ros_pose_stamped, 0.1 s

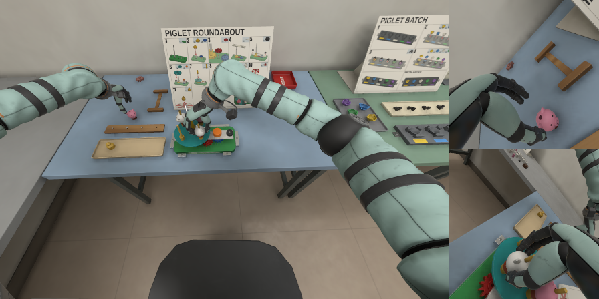R 512 94 105, 0 0 -100, -12 99 0, 30, tips 13 17 105, 20 59 105, 5 59 105. L 664 408 74, 1 3 -100, -99 -13 -2, 51, tips 12 -7 105, 20 -71 105, 6 -71 106. Base. Head 1 46. Camera 171 3 517, 54 1 -84, 2 -100 0
right_pose: {position: {x: 0.5115, y: 0.0939, z: 0.1049}, orientation: {x: 0.061, y: -0.998, z: -0.002, w: 0.001}}
right_gripper: {position: 0.0296}
right_thumb: {thumb_x: 0.0126, thumb_y: 0.0171, thumb_z: 0.1046}
right_index: {index_x: 0.0199, index_y: 0.0592, index_z: 0.1052}
right_middle: {middle_x: 0.0054, middle_y: 0.0594, middle_z: 0.1054}
left_pose: {position: {x: 0.6637, y: 0.4078, z: 0.0739}, orientation: {x: -0.753, y: 0.658, z: 0.003, w: 0.014}}
left_gripper: {position: 0.0506}
left_thumb: {thumb_x: 0.0123, thumb_y: -0.0074, thumb_z: 0.1049}
left_index: {index_x: 0.0199, index_y: -0.0705, index_z: 0.1053}
left_middle: {middle_x: 0.0057, middle_y: -0.0708, middle_z: 0.1057}
base: {forward: 0.0000, left: 0.0000, turn_left: 0.000}
head: {pan: 0.017, tilt: 0.803}

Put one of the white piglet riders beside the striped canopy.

right_pose: {position: {x: 0.5117, y: 0.0939, z: 0.1108}, orientation: {x: 0.061, y: -0.998, z: -0.002, w: 0.001}}
right_gripper: {position: 0.0140}
right_thumb: {thumb_x: 0.0135, thumb_y: 0.0248, thumb_z: 0.1037}
right_index: {index_x: 0.0198, index_y: 0.0570, index_z: 0.1052}
right_middle: {middle_x: 0.0054, middle_y: 0.0550, middle_z: 0.1044}
left_pose: {position: {x: 0.6638, y: 0.4079, z: 0.0739}, orientation: {x: -0.753, y: 0.658, z: 0.003, w: 0.015}}
left_gripper: {position: 0.0505}
left_thumb: {thumb_x: 0.0124, thumb_y: -0.0073, thumb_z: 0.1049}
left_index: {index_x: 0.0198, index_y: -0.0707, index_z: 0.1053}
left_middle: {middle_x: 0.0057, middle_y: -0.0710, middle_z: 0.1057}
base: {forward: -0.0001, left: 0.0001, turn_left: 0.000}
